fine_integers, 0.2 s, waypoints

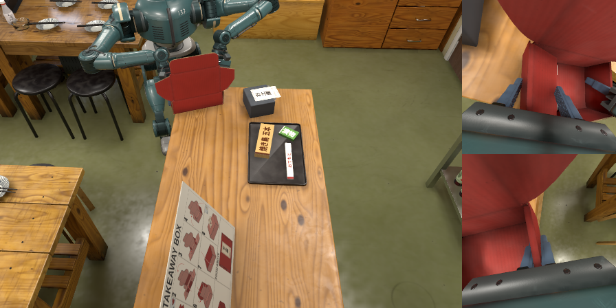R 491 -87 874, 49 -1 -87, -2 -100 1, 9. L 470 114 908, 46 -34 -82, -19 -94 29, 66. Base. Camera 1709 -183 1940, -61 19 -77, 30 96 0
49126,-8704,87383,30288,-247,7979,902,47003,11443,90750,27130,-1547,7131,6555,0,0,0

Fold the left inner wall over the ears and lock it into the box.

49195,-8755,87307,30260,-311,8006,595,48117,11763,89507,28737,-961,7616,5858,1,-5,-3
